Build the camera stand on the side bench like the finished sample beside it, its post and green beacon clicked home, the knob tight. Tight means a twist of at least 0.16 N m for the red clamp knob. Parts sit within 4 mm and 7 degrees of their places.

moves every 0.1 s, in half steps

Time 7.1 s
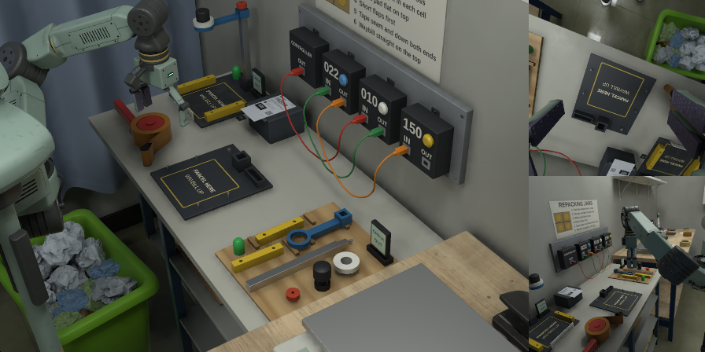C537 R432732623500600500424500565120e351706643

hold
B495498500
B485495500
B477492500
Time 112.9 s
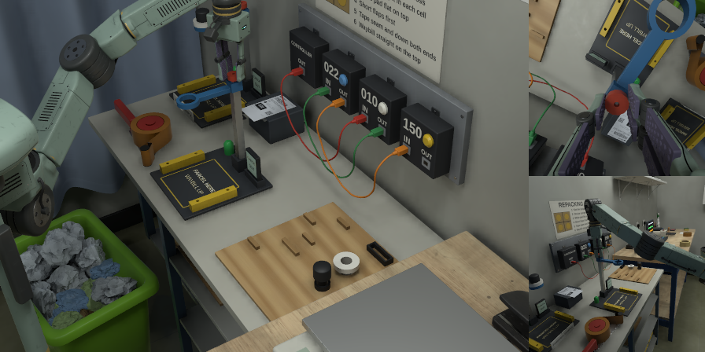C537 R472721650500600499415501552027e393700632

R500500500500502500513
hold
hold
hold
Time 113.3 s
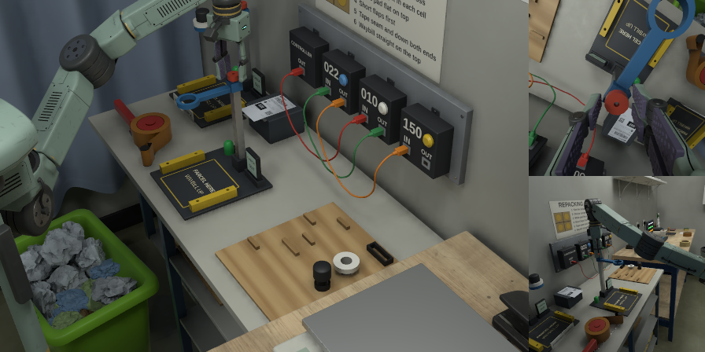C537 R472721650500600499415501553040e393700632

R500498500
R500484500e501484490
R501470496501498498500e503474484
R505458479505486493500e495470483
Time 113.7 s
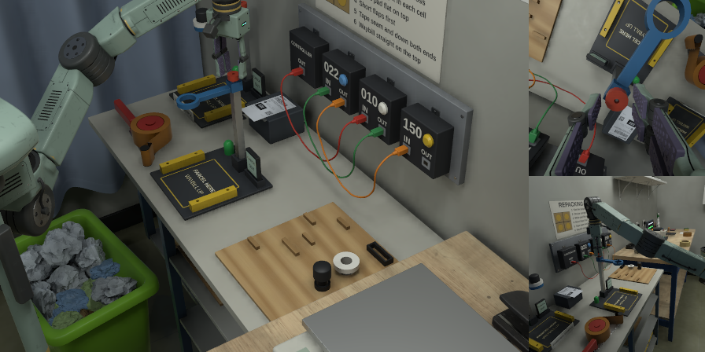C537 R472717649501600499415501553040e393697630

R513462456505472491526e492474487
R522486431499454496500e502482488
R530514413493440502500
R534538408489436507500
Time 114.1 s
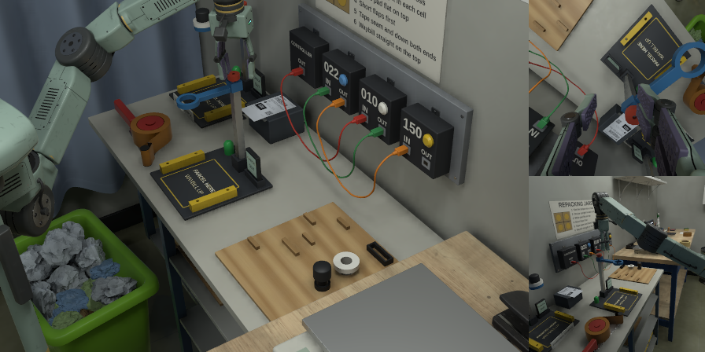C537 R476714636503600500403503524055e394693628

R533546412489438507500
R533550412490438503500
R531550411494436500500
R531550411494438498500e518520504
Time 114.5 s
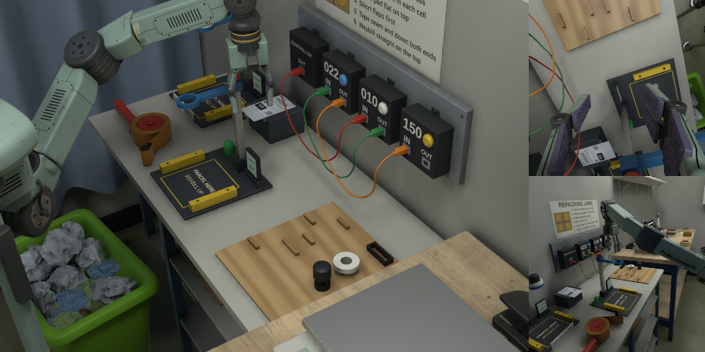C537 R483725617501600495402500478066e398695626

R532552409494438498500e522522503
R532552414494438498500e527526501
R533550412494436498500e532526499
R534548414495438496500e540532495
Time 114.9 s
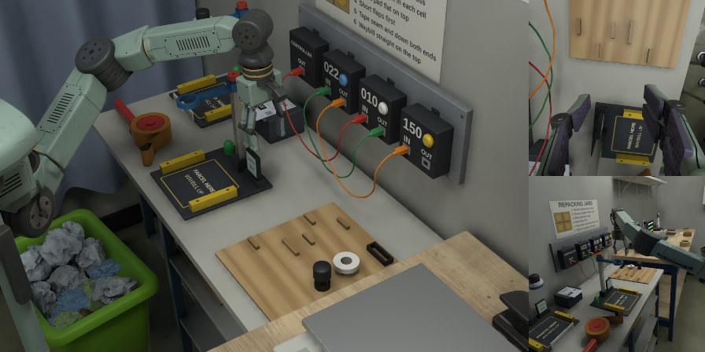C537 R490735599505600494422500438066e404700627

R539552414497438497500e544532488
R544552418497438497500e546520478
R548552417498436495500e554522472
R552550425498438495500e557528469
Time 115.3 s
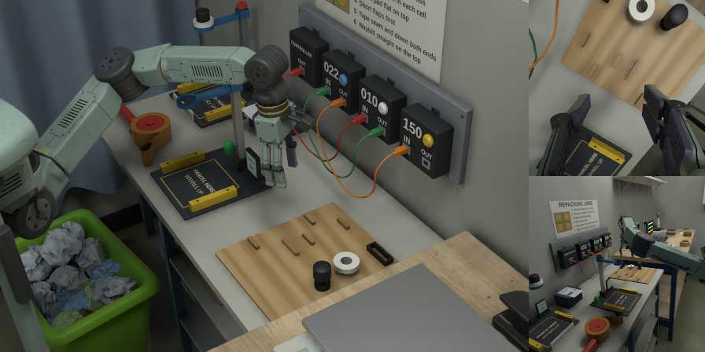C537 R500746581510599496458501409066e414705622

R557550427498438495500e559522459
R563550429498438495500
R564548431499440496500
R567548435499438496500
